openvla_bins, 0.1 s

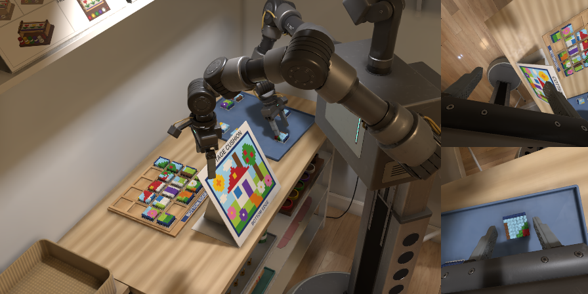R 256 -78 2156, 40 85 36, -55 53 -65, 65. L -41 38 1411, 3 79 61, -29 -58 76, 110. Base. Camera 1330, -3 -79 -61

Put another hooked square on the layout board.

128 133 131 128 128 128 150 128 128 128 128 128 128 255 128 128 128
